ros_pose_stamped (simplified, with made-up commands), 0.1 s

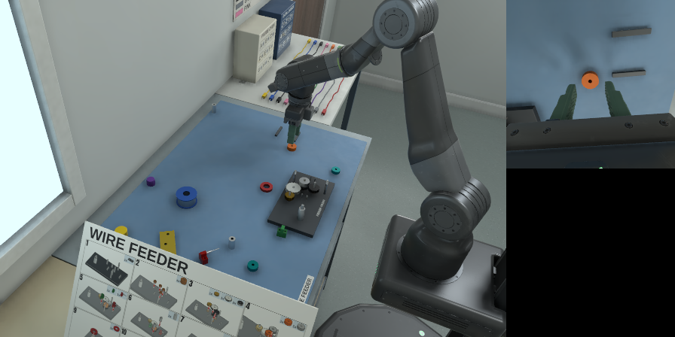R 519 -240 909, 0 0 -100, 0 -100 0, 41. Base. Camera 253 843 1688, 26 -72 -64, -92 -39 7
pose: {position: {x: 0.5191, y: -0.2397, z: 0.9090}, orientation: {x: 1.000, y: 0.002, z: 0.002, w: 0.000}}
gripper: {position: 0.0410}
base: {forward: 0.0000, left: 0.0000, turn_left: 0.000}

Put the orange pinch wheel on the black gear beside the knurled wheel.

pose: {position: {x: 0.5193, y: -0.2398, z: 0.9057}, orientation: {x: 1.000, y: 0.002, z: 0.002, w: 0.000}}
base: {forward: 0.0001, left: -0.0001, turn_left: 0.000}
